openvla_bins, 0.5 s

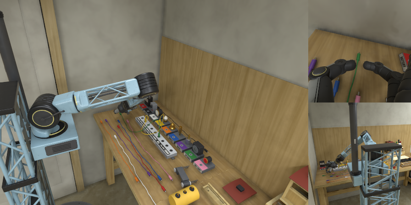R -278 63 1752, -35 21 91, 84 -37 41, 16, tips 0 -21 158, 30 125 156, 0 19 160, -30 124 157. Base. Camera 973, 5 -88 -47

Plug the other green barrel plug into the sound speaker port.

123 149 154 127 147 139 27 128 128 128 128 128 128 128 128 128 128 128 128 128 128 128
